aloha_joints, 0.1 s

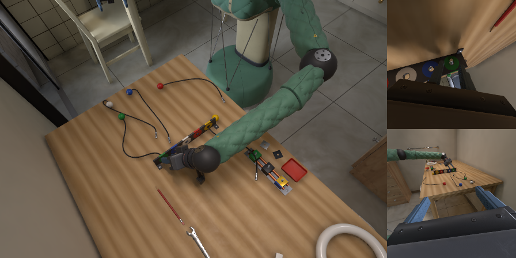R joints 33 68 -28 122 -53 36 -59, 680 -247 948, 35 92 -16, 93 -32 18, 110. L joints 82 57 -87 65 -45 62 67, 965 498 796, 31 -70 -64, 86 -7 50, 36. Torso joints 476. Camera 1080 892 1642, -27 -43 -86, -74 66 -10
[1.437, 0.992, -1.522, 1.132, -0.791, 1.084, 1.170, 0.32, 0.578, 1.184, -0.490, 2.138, -0.917, 0.633, -1.031, 1.00, 0.476]

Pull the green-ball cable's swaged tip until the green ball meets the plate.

[1.433, 1.014, -1.531, 1.181, -0.807, 1.009, 1.233, 0.27, 0.578, 1.184, -0.489, 2.138, -0.917, 0.633, -1.031, 1.00, 0.476]
